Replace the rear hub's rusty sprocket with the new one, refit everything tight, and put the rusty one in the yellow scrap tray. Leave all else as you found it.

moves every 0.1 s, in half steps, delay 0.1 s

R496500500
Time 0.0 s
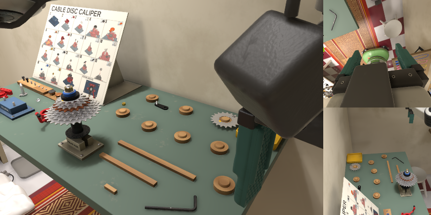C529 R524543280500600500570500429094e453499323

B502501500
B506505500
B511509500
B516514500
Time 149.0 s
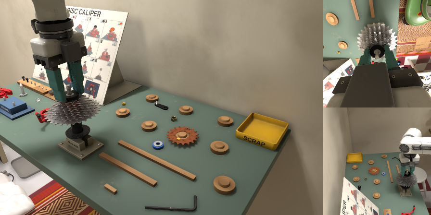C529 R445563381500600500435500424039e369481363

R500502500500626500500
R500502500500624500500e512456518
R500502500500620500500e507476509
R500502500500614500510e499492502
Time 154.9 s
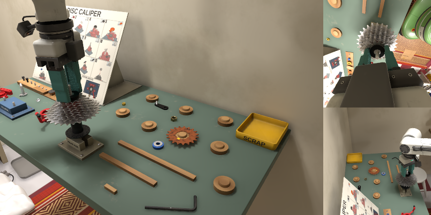C529 R445564381500600500466500406039e368486360

R500502500500612500500
R500502500500584500500
R500502500500556500500e506472511
R500502500500542500500
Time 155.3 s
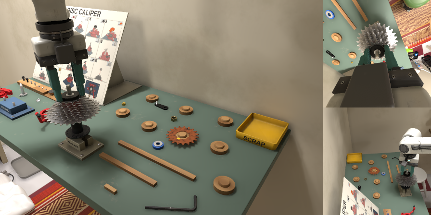C529 R445564381500600500414500449039e369479364

R500502500500538500500
R500502500500536500500
R500502500500536500500
R500502500500538500500
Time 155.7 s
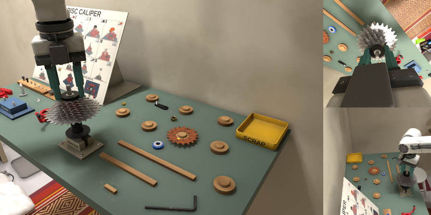C529 R445564381500600500403500475039e370475365

R500502500500538500500
R500502500500536500500
R500502500500536500500
R500502500500538500500
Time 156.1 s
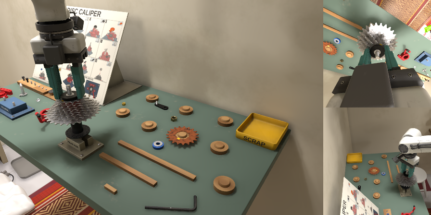C529 R445564381500600500400500502039e371473366

R500502500500538500500
R500502500502536501500
R500502500502536501500e496500498
R500502500500538500500e492514492
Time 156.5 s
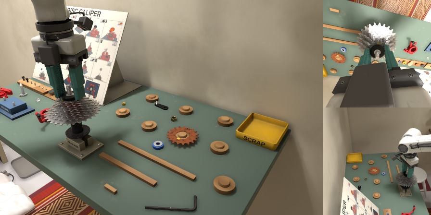C529 R445564381500600500403500525039e372471367

R500502500500538500500
R500500500500538500500
R500502500500538500500
R500502500500498500500
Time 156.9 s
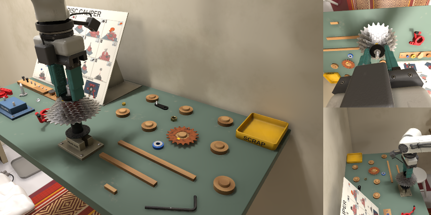C529 R445564381500600500414500552039e371472367

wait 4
R500502500500500500514
hold
hold
hold
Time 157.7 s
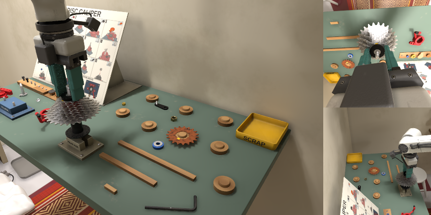C529 R445564382500600500413500549039e371473367

hold
hold
hold
hold
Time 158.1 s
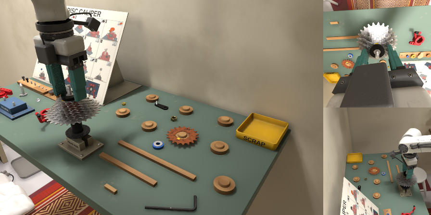C529 R445564382500600500413500549053e371473367

Re497504497
Re487532484
Re483558473
Re483568469
Re487568469
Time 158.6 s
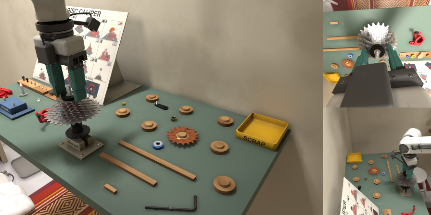C529 R445564382500600500413500549053e369479364

Re492568468
Re496568468
Re500556474
hold
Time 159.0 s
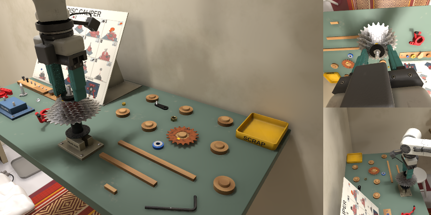C529 R445564382500600500413500549053e367493357

hold
hold
R501492498
R501478498
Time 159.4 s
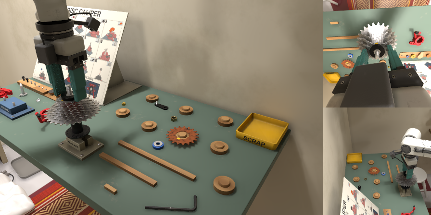C529 R445564382500600500413500549053e367497355

R500464500
R502456501500500500492
R513458499
R531466498500504500500
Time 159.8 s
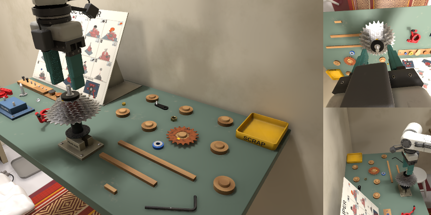C529 R446555381500600500413500549053e367494357

R559486499500506500500
R583504498500510500500
R597524497500510500500
R598536498500510500500
